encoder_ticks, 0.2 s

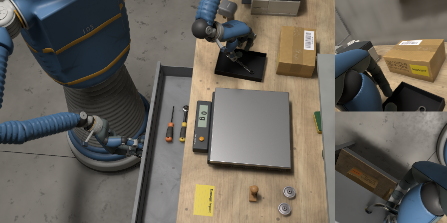R joints 79 43 48 120 -5 37 90, 567 -90 49, 70 70 -17, -12 -12 -99, 12, tips 27 59 195, 36 98 200, 8 96 199, -21 102 194. L joints 120 50 38 121 65 97 -15, 572 522 243, 20 17 -97, 6 -99 -16, 5, tips 29 -53 176, 32 -98 179, 11 -70 119, -18 -65 106. Torso joints 339. Camera 1395 -443 1809, -44 28 -86, 62 79 -6
2946,2532,2596,3413,1988,2474,3075,12,27,59,195,36,98,200,8,96,199,-21,102,194,3409,2622,2481,3425,2786,3148,1874,5,29,-53,176,32,-98,179,11,-70,119,-18,-65,106,339

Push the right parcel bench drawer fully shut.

2974,2436,2612,3337,2072,2458,3078,40,27,34,198,37,102,200,7,101,199,-22,102,194,3456,2653,2479,3446,2767,3163,1856,6,29,-53,176,32,-98,179,11,-70,120,-18,-65,106,339
